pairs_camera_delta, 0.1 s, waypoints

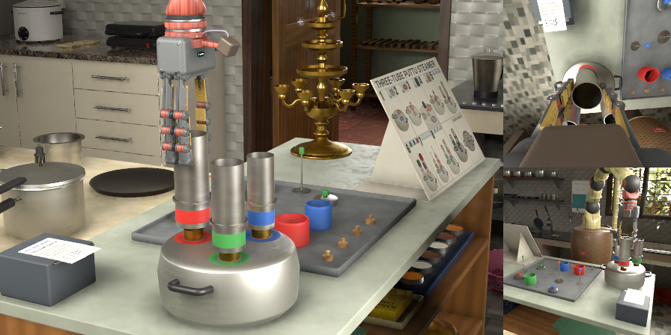R -97 -32 1336, 2 97 26, 51 -24 83, 54. Base. Camera 571, -1 -96 -26

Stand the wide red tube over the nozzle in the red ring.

position x=+1 y=+7 z=+1 rotation rx=-0.3 ry=-0.1 rz=+0.2 grip=-6 | base forward=+0 left=+0 turn_left=+0.0
